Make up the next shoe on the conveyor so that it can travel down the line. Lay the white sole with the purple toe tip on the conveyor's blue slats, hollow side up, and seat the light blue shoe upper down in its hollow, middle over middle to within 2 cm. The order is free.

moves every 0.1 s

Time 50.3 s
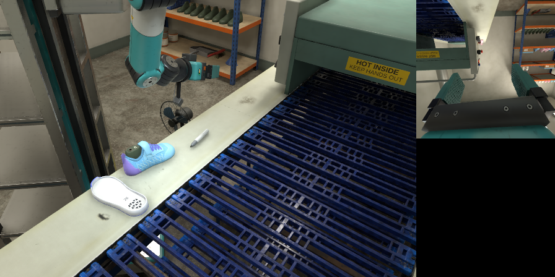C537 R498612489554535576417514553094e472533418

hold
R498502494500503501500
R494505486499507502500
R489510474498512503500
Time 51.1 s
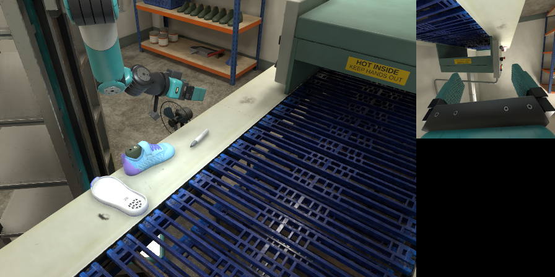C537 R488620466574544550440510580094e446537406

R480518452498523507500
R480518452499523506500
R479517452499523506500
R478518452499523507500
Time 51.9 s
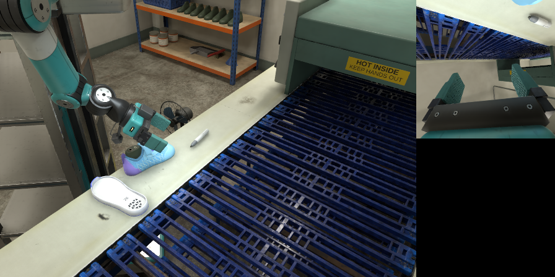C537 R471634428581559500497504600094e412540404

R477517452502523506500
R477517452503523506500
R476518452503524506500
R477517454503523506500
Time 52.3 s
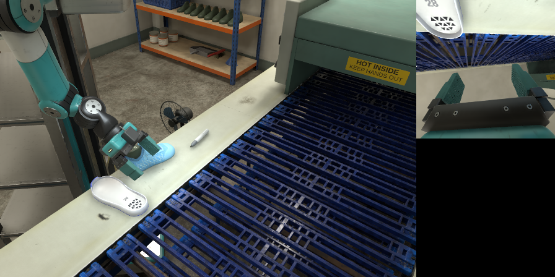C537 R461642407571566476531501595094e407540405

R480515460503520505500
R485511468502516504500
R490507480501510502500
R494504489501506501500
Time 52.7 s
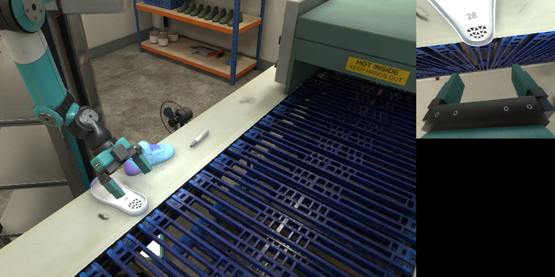C537 R454647394561571463552500585094e408540405

hold
R500500499500501501500
R500500500
hold
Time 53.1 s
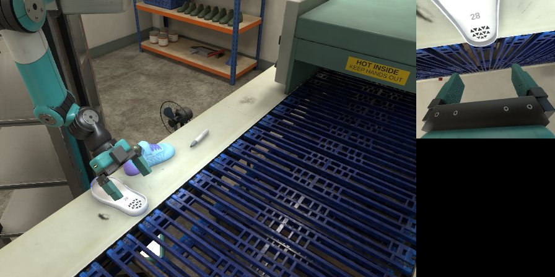C537 R454647393559571462554500584094e409540404

hold
R500501500
R500507501498500497500
R500514501497500494500
R500522502495500492500
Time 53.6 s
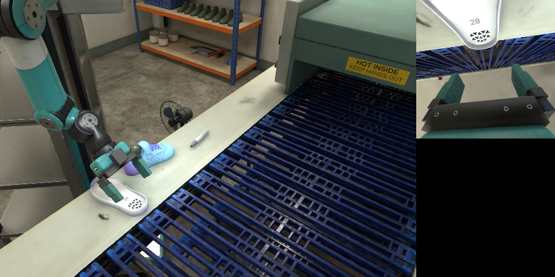C537 R454650393562568460554500584094e407545406

R501528501494500491500
R501530502496500493500
R501527500498500497500
R501519499
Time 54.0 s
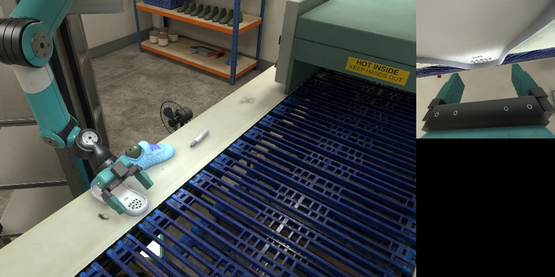C537 R454662393568560457554500584094e403562412

R501512499
hold
hold
hold
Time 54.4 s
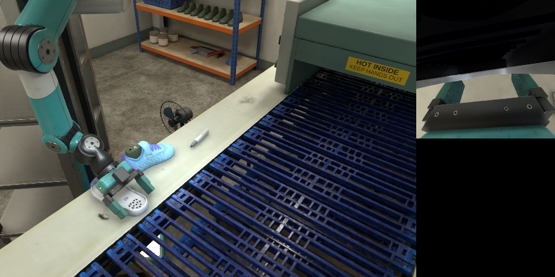C537 R454665393568560457554500584094e404565414

R500500501500500500460
hold
R500500500
hold
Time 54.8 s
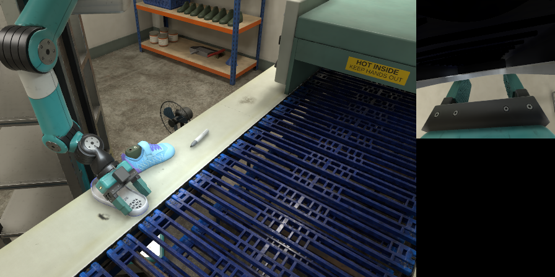C537 R454665393568560457554500584064e404565414

R501497499
R502493499
R503486499
R504478498
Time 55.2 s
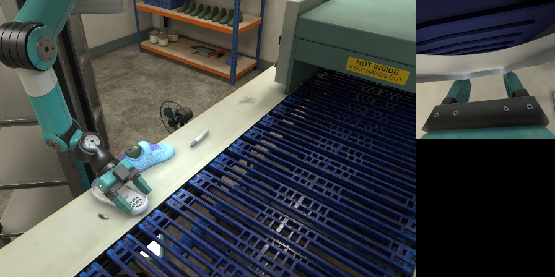C537 R455663393568560457554500584064e405562412

R505475497
R505477498
R503484499
R502492499
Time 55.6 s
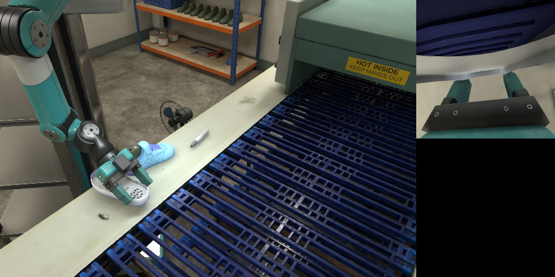C537 R457653392567560457554500584064e406554408

hold
R500500500
hold
R505500498
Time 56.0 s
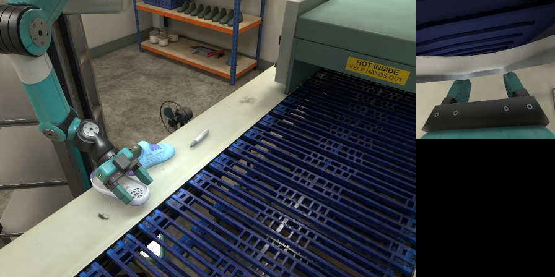C537 R457653392568560457554500584064e406553408

R514500493500501500500
R526501487500503500500
R536502481500504500500
R544502478500504500500
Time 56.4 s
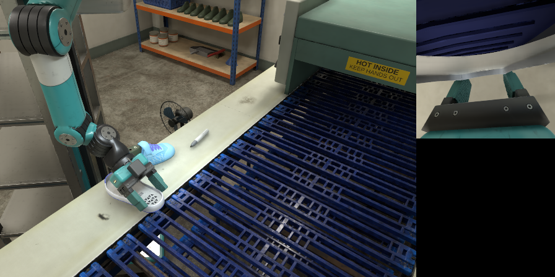C537 R467653387566560455557499582064e418553407

R547502476499504500500
R549502476499505500500
R548502476500505500500
R548502476500505501500
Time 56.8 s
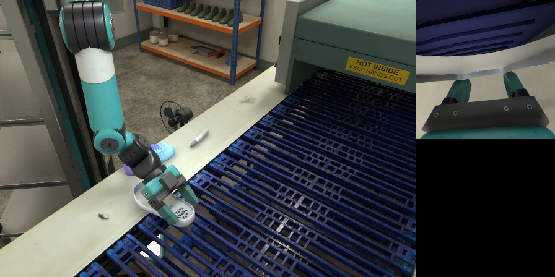C537 R487654376564559450562500579064e441552408

R547503476500504501500
R544504478500504500500
R541508479500504500500
R530513485500504501500
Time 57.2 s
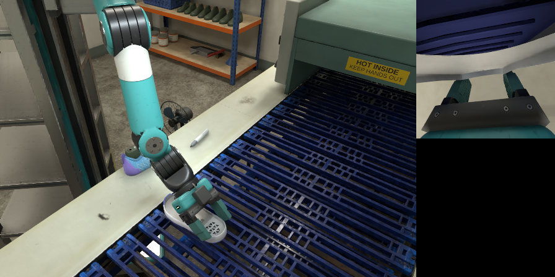C537 R506656366561559447566500575064e457555415

R516519492
R505521497
R500519499
R499512500500500500530
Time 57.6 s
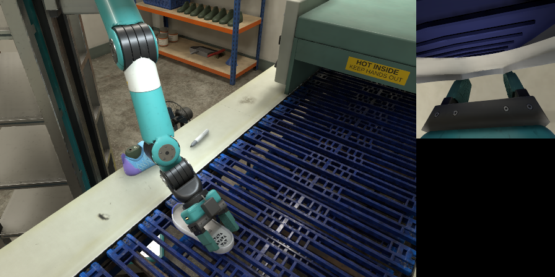C537 R511665364559559445568500574064e459567421

R499506500
hold
R499500500
hold
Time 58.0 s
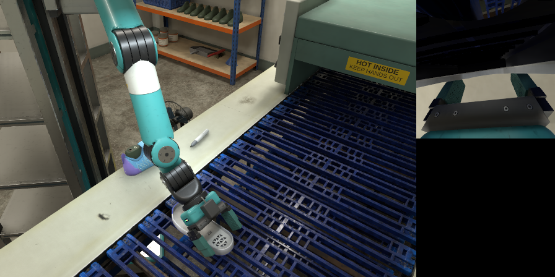C537 R511666364559559445568500574094e458569422

hold
hold
hold
R500489500
R500476500
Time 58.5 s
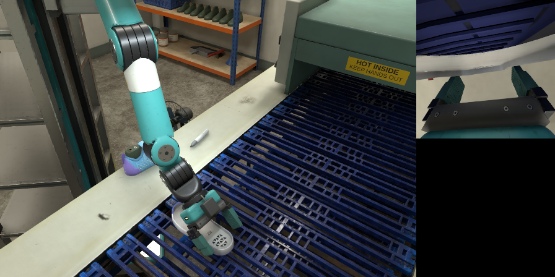C537 R511663364559559445568500574094e459567421

R498463502496500504500
R495457506491499510500
R490452512484497521500
R485453518478496531500
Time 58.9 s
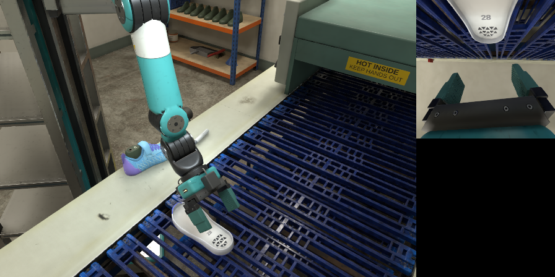C537 R507645367548561437563526573094e467543416

R482452524476495539500
R480454526479494543500
R476459531484494547500
R471469537488495549500
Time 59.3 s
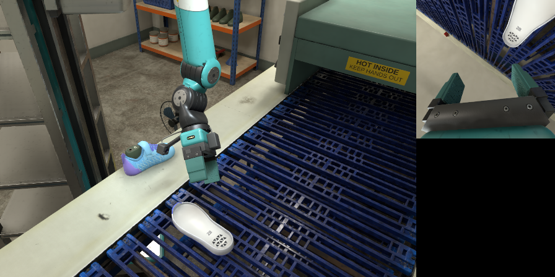C537 R498627380516562423523573564094e488523431

R467483541493495546500
R465493546498496544500
R464503547502496540500
R465509548505496535500
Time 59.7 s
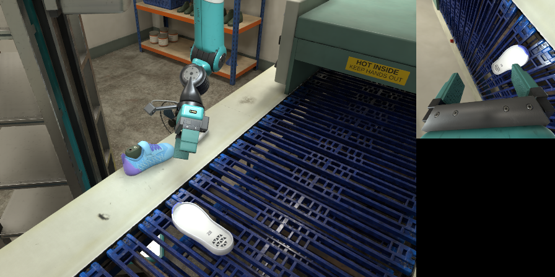C537 R484625398485561423473573563094e500523448

R465515546508497531500
R466518547509498529500
R467521546511498526500
R467522546512497524500
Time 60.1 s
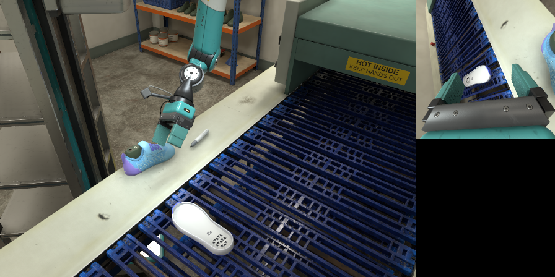C537 R472631415466562429448551569094e506531461

R467522546514497523500
R468521546515497522500
R471520542515497519500
R473518538514498517500
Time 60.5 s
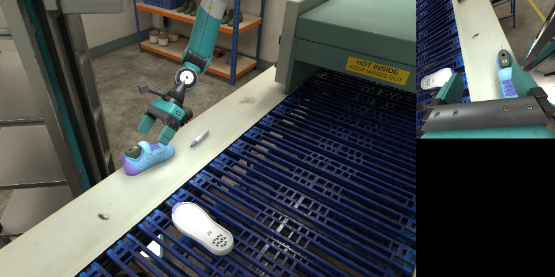C537 R458641436448562441433514573094e508539473

R480514528511499512500
R488508518507500507500
R494504509504500503500
R498502504502500501500
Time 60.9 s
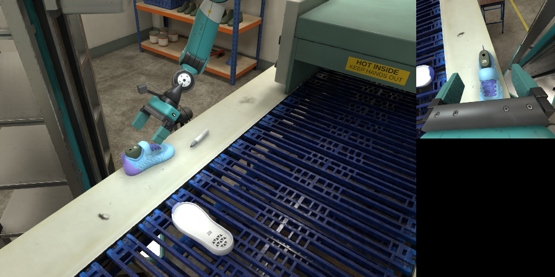C537 R453644443443562446431500573094e508543478

hold
hold
hold
R498507498501500500500
R495515496501500499500
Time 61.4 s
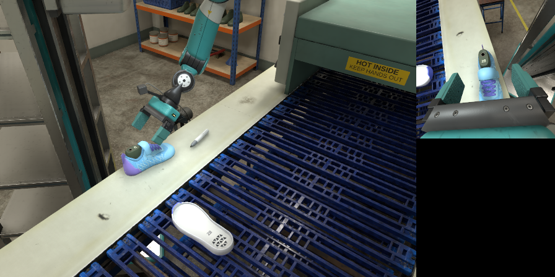C537 R453645443443562447431500573094e508544477

R493523495501500498500
R493526494501500498500
R493525494
R494522495501500500500
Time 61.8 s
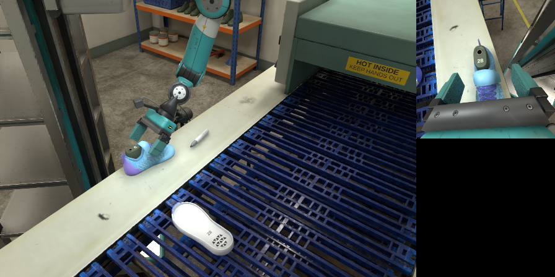C537 R450655440444564447432500573094e505554473

R496515497
R498508498
hold
hold
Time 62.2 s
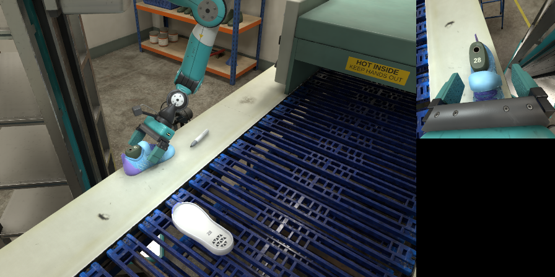C537 R449660439444564448432499573094e503558471

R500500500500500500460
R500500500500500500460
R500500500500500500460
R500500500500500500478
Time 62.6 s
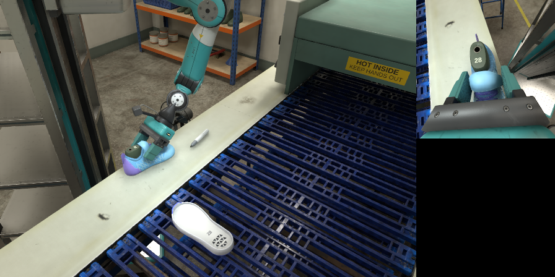C537 R449660439444564448432500573058e503558471

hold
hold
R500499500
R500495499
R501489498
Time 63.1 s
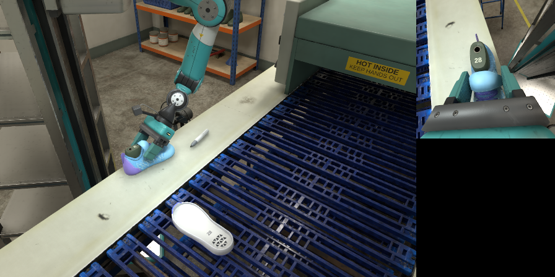C537 R449659439444564448432499573057e503557471

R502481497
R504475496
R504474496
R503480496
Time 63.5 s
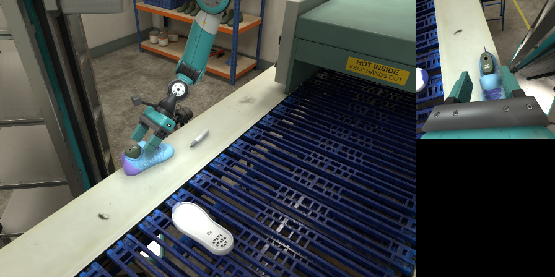C537 R450650437444564448432499573058e505548469

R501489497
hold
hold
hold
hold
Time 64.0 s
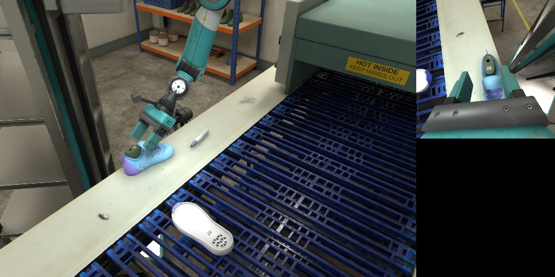C537 R450647437444564448432499573057e506546468

hold
hold
hold
R501500504499500500540
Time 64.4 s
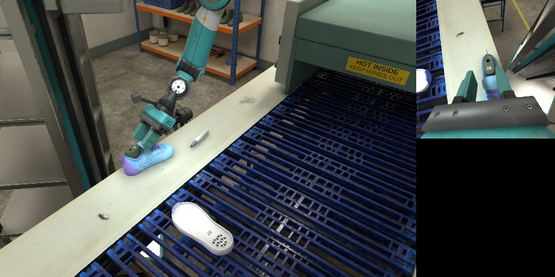C537 R450647437444564448432500573039e506546468

R503500508499499500540
R504499510499499501540
R502501509499499501524
R498512505
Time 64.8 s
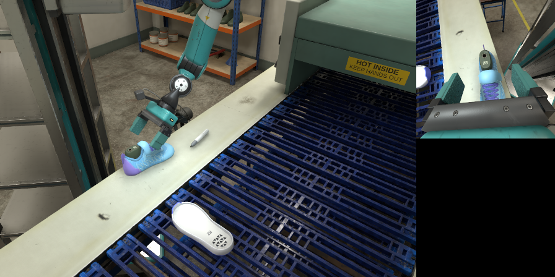C537 R451648440444563446431500572094e507546474

R495522501501500499500
R494526497
R494523495
R495516496
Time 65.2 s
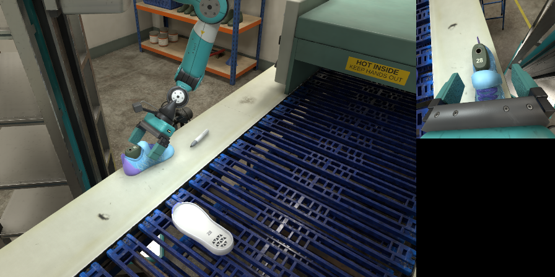C537 R449658439444564447431500572094e504556473

R498509498500499499500
R500504499
hold
hold
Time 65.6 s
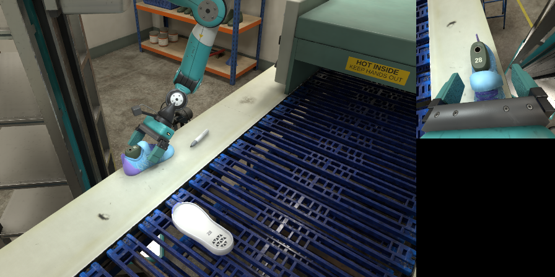C537 R449659439445564446430501572094e503558472

R500500500500500500460
R500500500500500500460
R500500500500500500460
R499500501500500500478
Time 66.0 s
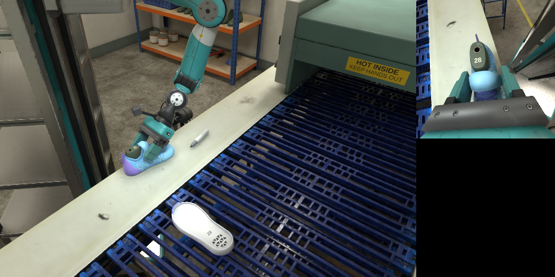C537 R449660439445564446430501572057e503558472

R500499500
R500495499
R501489498
R502481497
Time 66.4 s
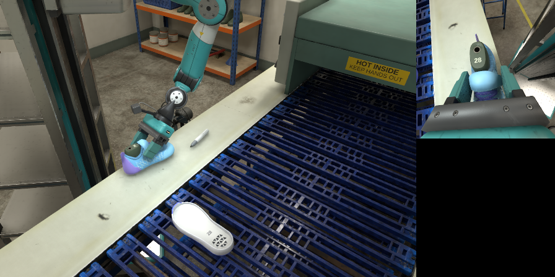C537 R449657438445564446430501572057e503556472

R504475496
R504474495
R503479496
R501488498
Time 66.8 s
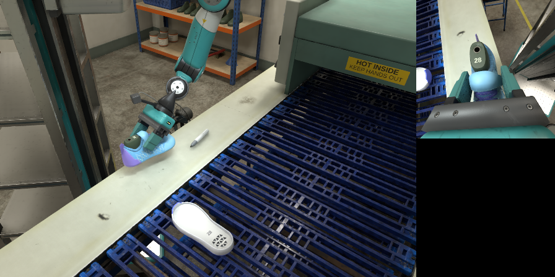C537 R450647436446564446430501572057e506547469

hold
R500499500
hold
R502499499
R507499491500494500500
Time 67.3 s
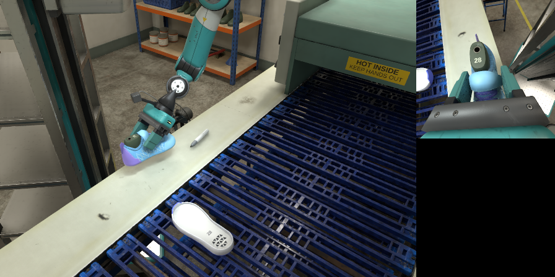C537 R451647436446564446430501571057e506546469

R513499482501487500500
R521499470501480499500
R529499462501474499500
R532499458501471499500
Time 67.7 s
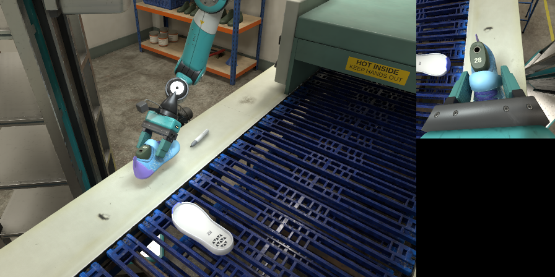C537 R459647425462566435414500550057e504546463

R534499456502469499500
R535498456502468499500
R536499455502467499500
R535499457502468500500
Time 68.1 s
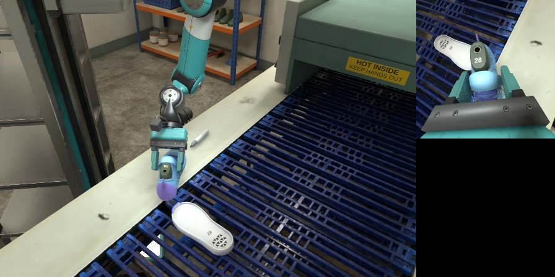C537 R475647404499569427400500501057e498544447

R534499458502469500500
R531498462502472500500
R528498464501474500500
R528497466501474499500
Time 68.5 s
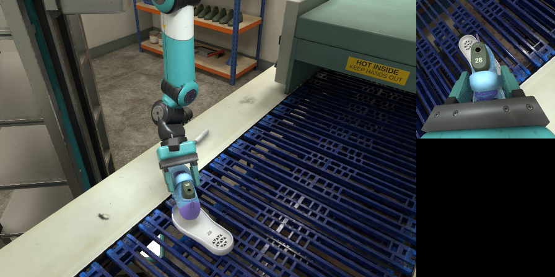C537 R486647390523570433406499467057e483536427

R528497466502474499500
R528497466502474500500
R527500468501475500500
R524504473501477500500
